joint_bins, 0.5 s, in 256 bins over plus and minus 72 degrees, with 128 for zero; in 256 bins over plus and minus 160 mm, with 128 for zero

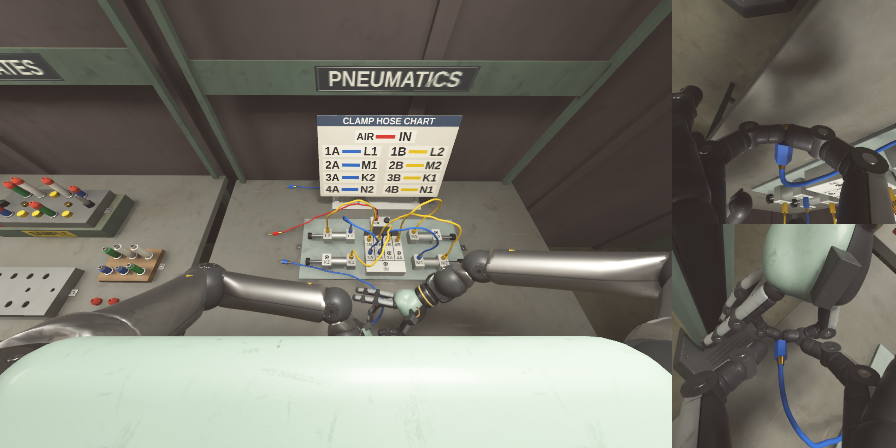R joints 59 62 -113 116 -31 18 78, 225 -118 134, -34 73 -59, 68 63 38, 29, tips 0 -24 145, 23 103 129, 0 23 146, -23 103 129. L joints 36 13 -98 112 -66 -68 23, 212 -79 69, 18 -25 -95, 83 56 1, 0, tips 0 9 128, 23 -78 145, 0 -6 130, -23 -85 143. Torso joints 925. Base. Head 0 57. Camera 123 -2 818, 54 0 -84, 0 -100 0

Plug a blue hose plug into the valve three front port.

118 123 126 116 143 134 102 60 128 128 128 128 128 128 128 128 128 128 128 128 128 128 128 128 129 128 128 0 128 128 128 128 128 128 128 128 128 128 128 128 128 128 128 128 128 128
